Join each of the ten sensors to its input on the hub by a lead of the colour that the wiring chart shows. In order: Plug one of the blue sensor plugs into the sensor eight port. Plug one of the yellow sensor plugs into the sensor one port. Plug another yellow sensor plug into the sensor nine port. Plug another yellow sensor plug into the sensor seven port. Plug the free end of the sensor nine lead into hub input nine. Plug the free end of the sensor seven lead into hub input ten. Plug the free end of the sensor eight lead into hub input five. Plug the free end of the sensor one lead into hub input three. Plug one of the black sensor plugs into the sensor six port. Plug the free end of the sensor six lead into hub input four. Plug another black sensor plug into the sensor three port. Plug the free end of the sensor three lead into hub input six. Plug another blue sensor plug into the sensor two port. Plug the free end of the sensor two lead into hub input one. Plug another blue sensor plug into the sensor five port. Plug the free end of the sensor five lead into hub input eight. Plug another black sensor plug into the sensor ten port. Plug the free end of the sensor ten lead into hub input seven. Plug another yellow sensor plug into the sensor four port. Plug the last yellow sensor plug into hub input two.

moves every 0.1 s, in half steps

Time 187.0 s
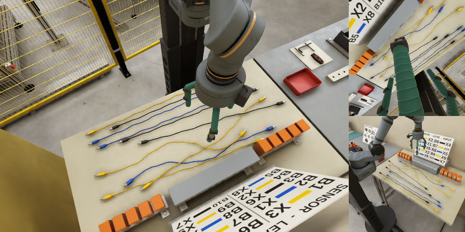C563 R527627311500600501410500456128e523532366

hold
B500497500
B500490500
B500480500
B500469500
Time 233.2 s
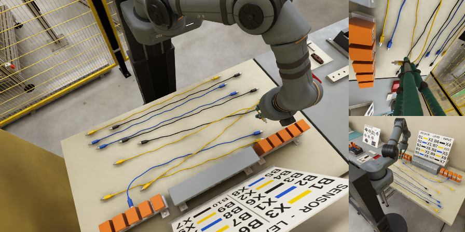C563 R588674341506595532401503510019e548564343

B500558500
B500555500
B500549500
B500539500
B500526500
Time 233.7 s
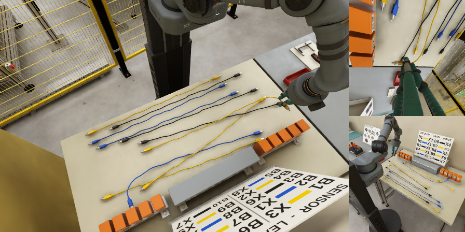C563 R613675353505595532401502510019e574564356

B500511500
hold
hold
hold
hold
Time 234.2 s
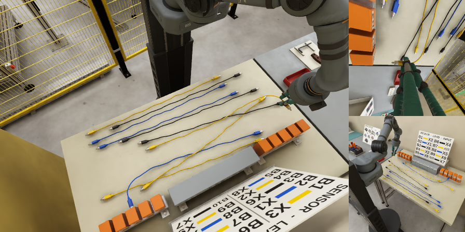C563 R613674353506595532401503510019e576564356

hold
hold
hold
R501512494
R506526488
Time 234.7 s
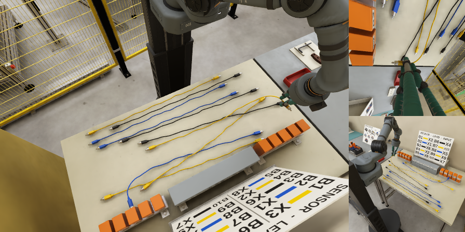C563 R613676352506595532401502510019e576565356

R509540484
R510546481
R508538482
R507526484
R505514493
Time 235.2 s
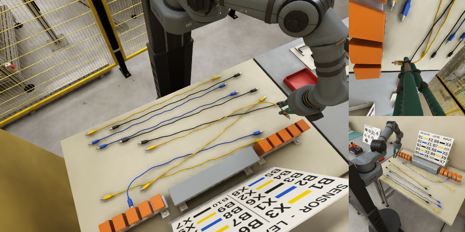C563 R616686348505594532401502510019e579576353

hold
R498500500
hold
hold
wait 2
R502500498
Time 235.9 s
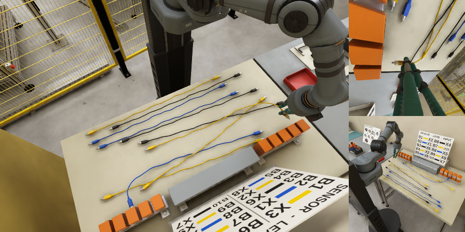C563 R616686348506595532401503510019e579576353

R507502484
R510504473500500498500
R512504473
R512502479
R510500481
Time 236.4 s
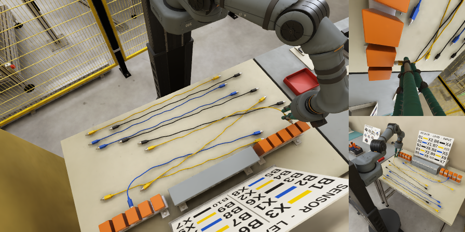C563 R618686343506594532401503510019e579581351

R508500480
R509500475
R510500471
hold
hold
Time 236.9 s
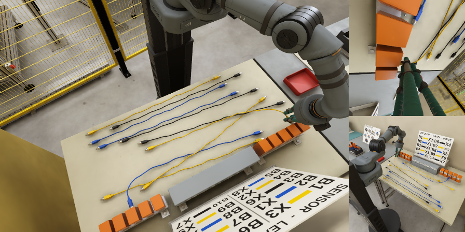C563 R619686340505594534400502510019e579587351

R503500493
R498500502
R497498505
hold
hold
